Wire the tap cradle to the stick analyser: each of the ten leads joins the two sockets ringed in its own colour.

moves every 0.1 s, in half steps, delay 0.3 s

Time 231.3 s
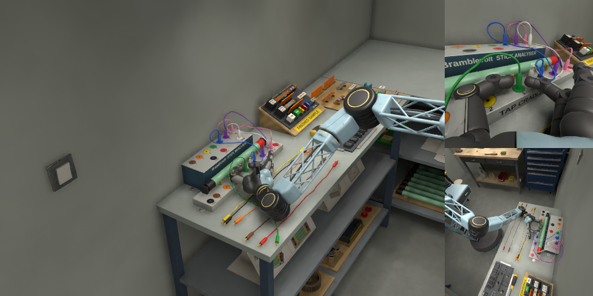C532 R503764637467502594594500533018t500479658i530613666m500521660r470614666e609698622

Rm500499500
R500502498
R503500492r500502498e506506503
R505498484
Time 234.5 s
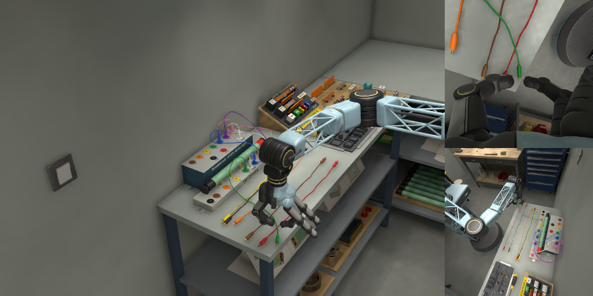C532 R526761546499600500596501472017t500479658i530624657m500519660r470623659e612700623

hold
hold
R500514500
R502528498
R502542498e504526496
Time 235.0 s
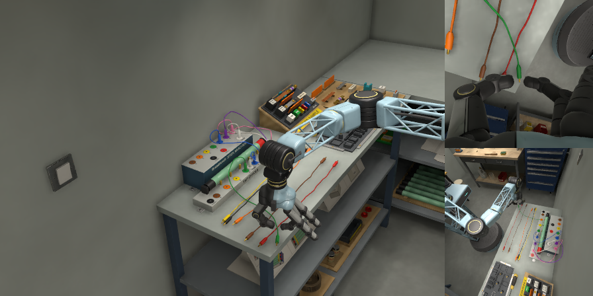C532 R526763545500600500596500472017t500479658i530624657m500519660r470623659e612700623

R500544498e506530497
R500540500
R500530500
R502518500
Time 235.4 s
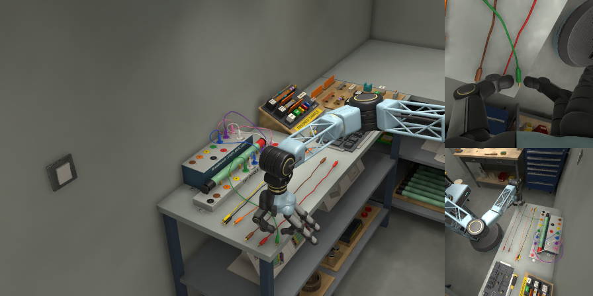C532 R526769545500600500596500472017t500479658i530624657m500519660r470623659e612703623

R500510500
R500504500
hold
hold
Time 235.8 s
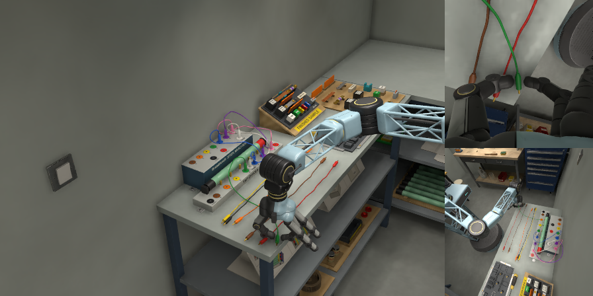C532 R526774545500600500596500472017t500479658i530624657m500519660r470623659e613707622

R500498498t500502500m500497500r500502498
R500496498t500504500m500495500
R500496500t500504500m500495500
Rt500504500m500495500
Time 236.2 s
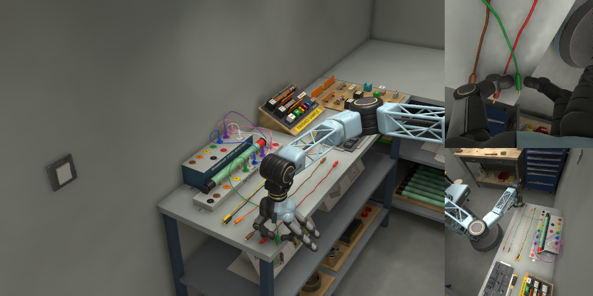C532 R526775545500600500596500472016t500479657i530624657m500519660r470623659e613707622

Rt500504500m500495500
Rm500495500
Rt500502499m500495497
R500498500t500503498i500498502m500493496r500501499
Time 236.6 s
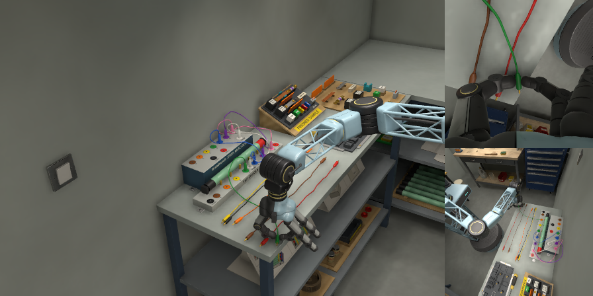C532 R526774545500600500596500472007t500483658i530624657m500513660r470622660e613706622

R500492500t500504498i500496503m500492496r500499501
R500480500t500505497i500496503m500492496r500498501
R500464500i500497503m500491495r500499501
R500454500t500506497i500494505r500499501e496482502
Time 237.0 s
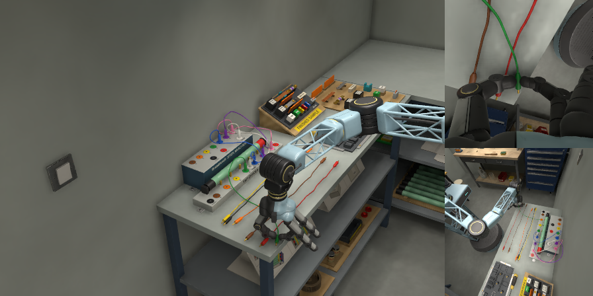C532 R526774545500600500596500472004t500484658i530623658m500511660r470621660e613706622

R502466500i500494505m500490495r500496503
Rt500507496i500497502m500489494r500498502
R500498500
Rt500508496i500498501m500488493r500498501
